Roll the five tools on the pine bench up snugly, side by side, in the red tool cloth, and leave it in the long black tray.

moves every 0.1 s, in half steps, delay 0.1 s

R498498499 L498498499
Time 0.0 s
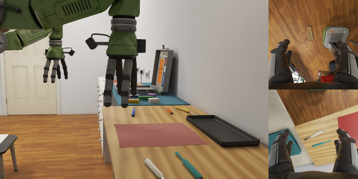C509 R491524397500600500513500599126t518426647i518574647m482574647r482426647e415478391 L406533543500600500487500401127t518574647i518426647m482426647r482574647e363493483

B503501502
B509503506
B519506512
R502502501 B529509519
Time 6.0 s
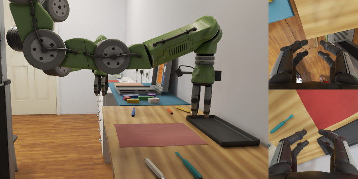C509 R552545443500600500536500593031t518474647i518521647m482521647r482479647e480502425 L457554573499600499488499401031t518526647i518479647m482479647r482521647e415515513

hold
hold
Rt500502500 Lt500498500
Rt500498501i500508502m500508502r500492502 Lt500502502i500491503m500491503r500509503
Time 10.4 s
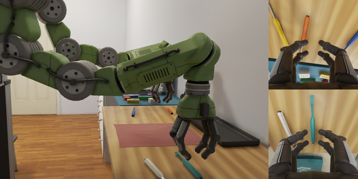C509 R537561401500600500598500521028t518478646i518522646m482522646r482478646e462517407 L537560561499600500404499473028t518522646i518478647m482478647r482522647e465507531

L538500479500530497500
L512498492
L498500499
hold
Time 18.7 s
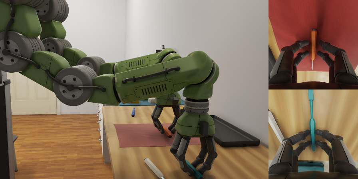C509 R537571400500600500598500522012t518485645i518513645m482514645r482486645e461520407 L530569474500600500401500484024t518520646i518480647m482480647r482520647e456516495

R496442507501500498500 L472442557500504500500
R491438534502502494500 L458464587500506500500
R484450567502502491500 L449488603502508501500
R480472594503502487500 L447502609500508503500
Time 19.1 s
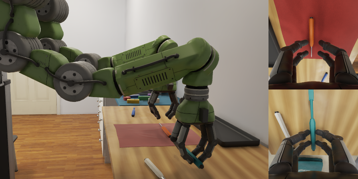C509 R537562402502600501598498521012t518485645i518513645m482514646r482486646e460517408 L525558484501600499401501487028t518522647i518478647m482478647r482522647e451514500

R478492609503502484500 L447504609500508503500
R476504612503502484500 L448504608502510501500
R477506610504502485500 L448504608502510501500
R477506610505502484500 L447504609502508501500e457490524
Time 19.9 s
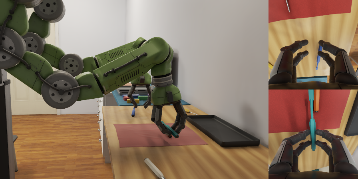C509 R529560446523597503596476518012t518485645i518513645m482514646r482486646e446525418 L505558528501600499400501499028t518522647i518478647m482478647r482522647e431514512

R478504609505502484500 L466502570502506501500
R481504593504502485500 L478502539
R486502571504502488500 L490500515
R491502536
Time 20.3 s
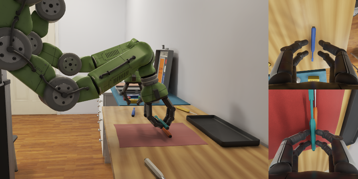C509 R525561468535594505592465516012t518485645i518513645m482514646r482486646e444528423 L498559543501600499400501503028t518522647i518478647m482478647r482522647e428514515

R496500512
hold
hold
hold
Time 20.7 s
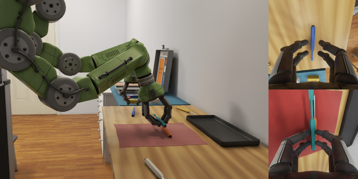C509 R524561473537593506592462515012t518485645i518513645m482514646r482486646e444529424 L498559543500600500400500503028t518522647i518478647m482478647r482522647e428514515

hold
L498500496
hold
hold
R497498497
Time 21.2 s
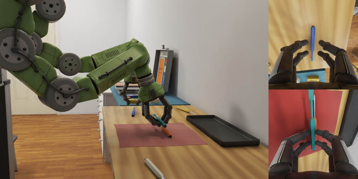C509 R524562473537593506592462515012t518485645i518513645m482514646r482486646e444529424 L498559543500600500400500503028t518522647i518478647m482478647r482522647e428514515

hold
R498498499
R498506499 L500508497
R500520497 L502524494
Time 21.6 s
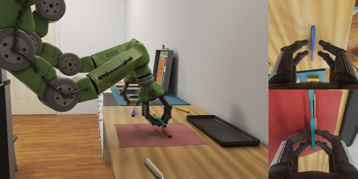C509 R524561473537593506591462515012t518485645i518513645m482514646r482486646e443529424 L498559543500600500400500503028t518522647i518478647m482478647r482522647e428514515

R500530497 L504536493
R500534500 L502542494
R498528499t500502500i500498500m500496499r500504499 L501542496
Rt500499500i500499500m500499500r500501500 L500538497
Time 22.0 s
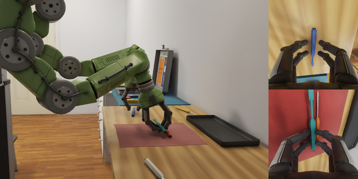C509 R524568473537593506592463515012t518485645i518513645m482514646r482486646e443530423 L499567542500600500400500503028t518522647i518478647m482478647r482522647e428517514

Ri500501500m500501500r500499500 L498526499
Rt500498500i500502500m500502500r500498500
L497504500
Rt500499500
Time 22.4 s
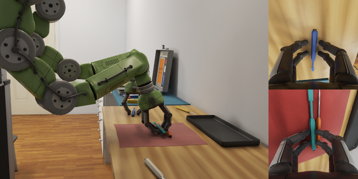C509 R524569473537593506591462515016t518483646i518515646m482515646r482484646e442531423 L499571541501600500400501503028t518522647i518478647m482479647r482522646e428520514

Rt500499500i500503500m500503500r500497500 Lt500495500i500505500m500506500r500495500
Rt500498500i500503500m500504500 Lt500489500i500511500m500510500r500489500
Rt500498501i500503501 Lt500497499i500505499m500505499r500495499
Ri500502501r500498501 Lt500494498i500510497m500511497r500490497
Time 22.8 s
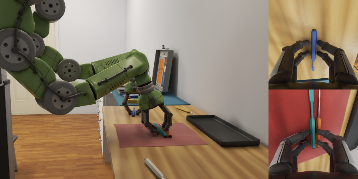C509 R524569473537593506592462515020t518482646i518518646m482518646r482482646e442531423 L499571542501600500400501503016t518515647i518484647m482484647r482516647e428520514

Ri500502501m500501501 Lt500494498i500510497m500510497r500491497
Lm500509497
R498484499 Li500507498
R498460499 Lr500492497
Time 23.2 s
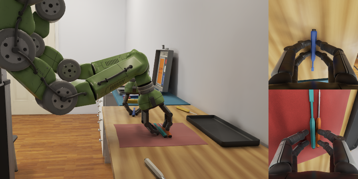C509 R524569473537593506592462515023t518481647i518520647m482520647r482480647e442531423 L499571542501600500400501503012t518514646i518486646m482486646r482514646e428520514

R501444477499498504500t500498500i500502500m500502500r500498500 L498500499
R504446444497496510500 L497494497
R505462411496496517500t500498500i500502500 L497476497
R507482390495496522500 L498452499
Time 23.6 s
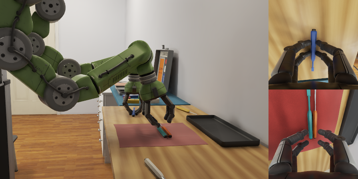C509 R524559466533594506593467517026t518479647i518521647m482521647r482478647e444528423 L499571541500600500400500503012t518514646i518486646m482486646r482514646e428520514

R508494383495494525500 L504440483500500497500
R508500380495494525500 L511444452501498493500
R508500380494494523500 L519460423502494488500
R506502379493494525500e523466478 L524482404499492486500e485512480
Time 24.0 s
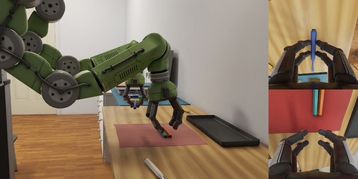C509 R526558442517598505596482521028t518478647i518522647m482522647r482478647e446525418 L501560535504600500400504502012t518514646i518486646m482486646r482514646e427517513

R497502381492492522500e516464477 L528498396498492483500e485520480
R485502382493492518500e502470476 L529506392498492483500e487524481
R466504387494490513500e482482475 L527508391500492482500e491526482
R450502394496488507500e462488477 L529504392500492482500e497524485
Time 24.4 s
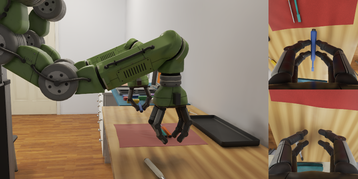C509 R524558418503600501596497527028t518478647i518522647m482522647r482478647e449518413 L507559514515599501401515496012t518514646i518486646m482486646r482514646e424520509

R442502406497488503500e451494484 L529504392500492482500e503520484
R447502423499490502500e456494490 L528504393500492482500e508516484
R462504448 L529504392500492482500
R482502475 L530504393500492482500
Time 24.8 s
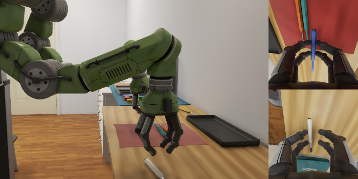C509 R513559401501600501594499534028t518478647i518522647m482522647r482478647e440517409 L513560492526596503404527490012t518514646i518486646m482486646r482514646e425524506

R495500493497498500500 L528504402501492483500
L522504420500494484500
L513502446499496489500
L505500475
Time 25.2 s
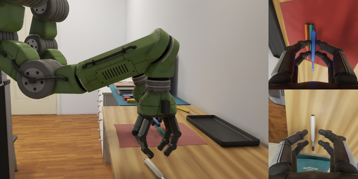C509 R513559399501600500594499535028t518478647i518522647m482522647r482478647e438517409 L519561474536593506408537486012t518514646i518486646m482486646r482514646e429526501

hold
hold
hold
hold
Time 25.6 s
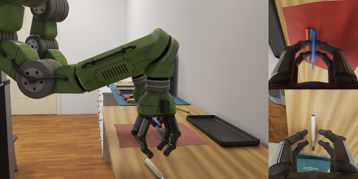C509 R512559399501600500594499535028t518478647i518522647m482522647r482478647e438517409 L519561472537593506409538485012t518514646i518486646m482486646r482514646e429527500

R499500502
L499500502
R497498503
hold
L499498502
hold
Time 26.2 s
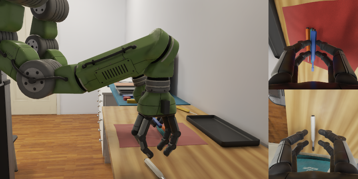C509 R512559399501600500594499535028t518478647i518522647m482522647r482478647e438517409 L519562472537593506409538485012t518514646i518486646m482486646r482514646e429527500

R499502502 L499500502
R497516503500502500500 L499512502
R496532505 L499526502
R496542505 L499534502
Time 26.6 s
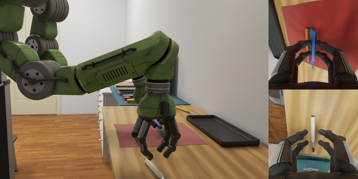C509 R512561399500600500594500534028t518478647i518522647m482522647r482478647e438517409 L519563472537593506409538485012t518514646i518486646m482486646r482514646e429527500

R497542503 L500530500t500496498i500506498m500506498r500494498
R499540502 L500518500t500499499i500502499m500502499r500498499
R499534502t500503500i500497500m500496500r500503500 L499506502t500501500i500499500m500499500r500501500
R497520500t500509500i500491500m500491500r500509500e497508500 Lt500501500m500499500r500501500e504512498
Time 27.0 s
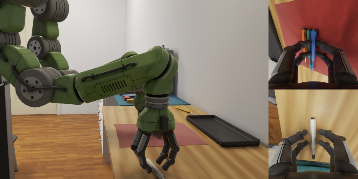C509 R512570400500600500594500534028t518478647i518522647m482522647r482478647e437522409 L520569472537593506409538485013t518515646i518486646m482486646r482515646e429531500

Rt500502499i500497499m500497499r500503499 Lt500502500i500498500m500498500r500502500
Rt500505498i500491497m500491497r500509497 Lt500502500i500497500m500498500r500502500
Rt500506497i500489496m500489496r500511496 L500498500t500503500i500496500m500496500r500503500
Ri500490497m500490497 Lt500503500r500503500
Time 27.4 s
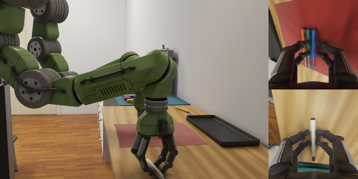C509 R512571400501600500594499534015t518484645i518515645m482515645r482485645e436523409 L520569473537593506409538485018t518517646i518483646m482484646r482517646e429533500

Rt500506499i500493498m500493498r500508498 L497496500i500497500m500497500
L499472502
L498448509t500503500i500497500m500497500r500503500
R499496502m500493498 L498444537499496504500
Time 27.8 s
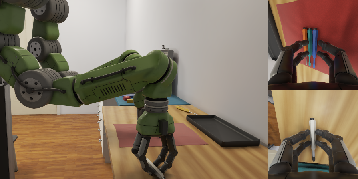C509 R512571400501600500594499534012t518485646i518513645m482513645r482486645e437523409 L520565473538592506409538485024t518520646i518480646m482481646r482519646e429532500

R499486502 L496456571500492510500t500502500
R499464502 L496474600499488514500
R499444504500496500500 L494490614497488516500
R502438523500478500500 L492500620497486516500
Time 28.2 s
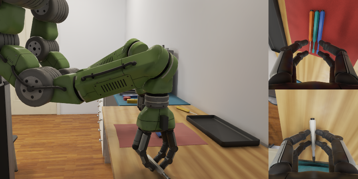C509 R512567400501600500594499535012t518486646i518513645m482514646r482486646e437522409 L519558488531595506407532480028t518522646i518478646m482478646r482522646e431529502

R507448542500456500500 L492502620499486514500
R512470559500438500500 L493502619497486513500
R512490567500428500500 L495502620496488515500
R514500571500426500500 L495502620496488515500
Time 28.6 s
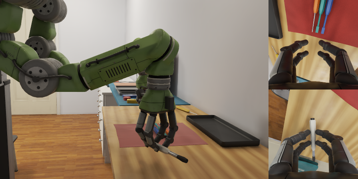C509 R514558409500600500577499563012t518486646i518513645m482514646r482486646e439516410 L518558512521598506407522470028t518522646i518478646m482478646r482522646e433527507

R514502571500426500500 L493500619497486513500
R514502568500426500500 L493500619497486513500
R514500568500424500500 L493500619496488515500
R514502568501424498500e521486515 L495500617496488515500
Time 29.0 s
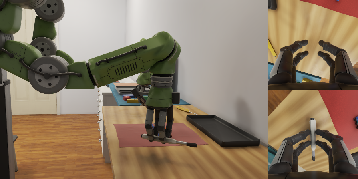C509 R517559423500600500534500594012t518486646i518513645m482514646r482486646e442514412 L517558536511599503408511462028t518522646i518478646m482478646r482522646e439524515

R513502570503426500500e522486518 L493502613497488513500
R514502568503426500500e523484519 L494500599497488510500e521482528
R514502568501426498500e515494510 L495500576498492509500e528480538
R514500568501426498500e528488523 L496498543499496504500e518490520
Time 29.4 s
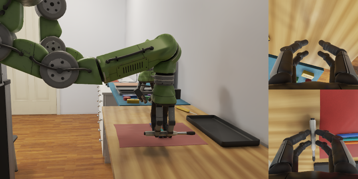C509 R521560438499600500481500598012t518486646i518513645m482514646r482486646e447511416 L516559558502600500411502454028t518522646i518478646m482478646r482522646e447518524

R512500567500426500500e519494515 Le508494509
R514500565500426500500
R512502567503426500500
R514502568503426500500
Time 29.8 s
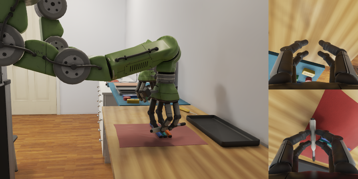C509 R524560452499600499434500575012t518486646i518513645m482514646r482486646e453509421 L516559562501600500412500453028t518522646i518478646m482478646r482522646e449516527

R514502568501426498500
R514500568501426498500
R514500565501428498500
R511500556501438498500 L498498499
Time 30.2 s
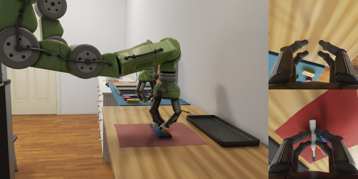C509 R527561467499600500405499531012t518486646i518513645m482514646r482486646e459506428 L516559562501600500412501453028t518522646i518478646m482478646r482522646e449516527

R508500540501452498500
R504498521503474500500
R499498507503490500500
R498498499
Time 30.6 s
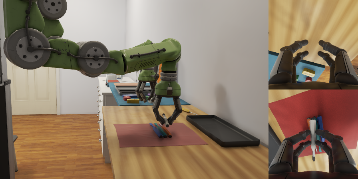C509 R529561474499600500400499503012t518486646i518513645m482514646r482486646e464503433 L516559562501600500412501453028t518522646i518478646m482478646r482522646e449516527

hold
hold
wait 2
R498498496 L498498496
hold
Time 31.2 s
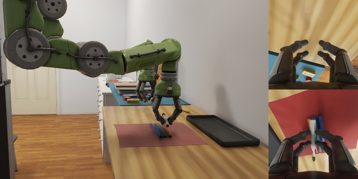C509 R529561474499600500400499503012t518486646i518513645m482514646r482486646e463504433 L516559562501600500412501453028t518522646i518478646m482478646r482522646e449516527

hold
hold
R500512497
R500522497
R497528497
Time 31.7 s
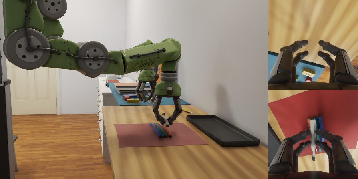C509 R529562474500600500400500503012t518486646i518513645m482514646r482486646e463504433 L516559561501600500412501453028t518522646i518478646m482478646r482522646e449516527

R498526499t500504499i500495499m500494498r500506498
R497518497t500501499i500498499m500498499r500502499
Rt500499500i500501500m500501500r500499500
Rt500498500m500501500
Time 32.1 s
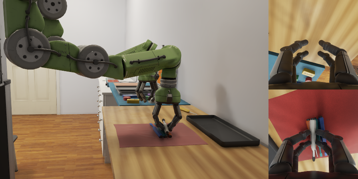C509 R529567474499600500400499503012t518486646i518514646m482514646r482486646e463506433 L516559561501600500412501453028t518522646i518478646m482478646r482522646e449516527

Rt500498500i500502500m500502500r500498500
Rt500498500i500502500m500502500r500497500
Rt500498500i500503500m500503500
Rt500498500i500503500m500503500
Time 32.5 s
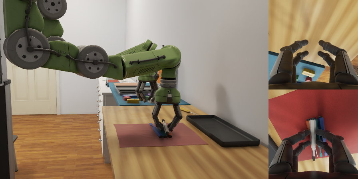C509 R529567474499600500400499503017t518483646i518516646m482516646r482484646e463506433 L516559561501600500412501453028t518522646i518478646m482478646r482522646e449516527

R498494499t500498500m500503500r500498500
R500472497500498500500i500502501r500498501
R499450492498492499500t500497501i500504501m500503501r500497501
R504450470498470499500
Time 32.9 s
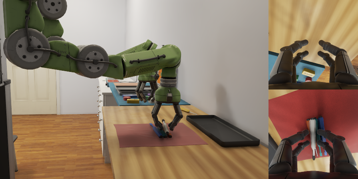C509 R529565474499600500400499503022t518481646i518519646m482519646r482481646e463506433 L516559561501600500412501453028t518522646i518478646m482478646r482522646e449516527

R509466445497446500500m500502500r500498500
R511484429497432500500t500499500
R512494425496426499500m500501500
R512500425496424499500
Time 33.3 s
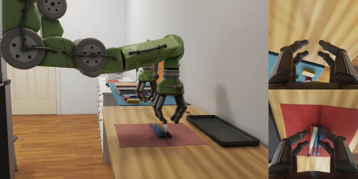C509 R531558465500600499404500471027t518478647i518522647m482521646r482479647e462501429 L516559561501600500412501453028t518522646i518478646m482478646r482522646e449516527

R514500426496424499500
R511502426497424497500e490508474
R511500426497424495500e489518473
R511500426498426496500e490522474
